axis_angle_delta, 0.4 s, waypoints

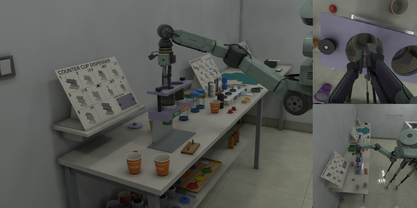R 816 149 328, 2 0 -100, 24 -97 1, 5. Base. Camera 47 1440 682, 52 -80 -29, -85 -53 -4

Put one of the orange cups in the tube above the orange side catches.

position: 0.0 0.0 0.6; rotation: 0.26 -0.96 0.00 11.0; gripper: 5.8
base: 0.0 0.0 0.0
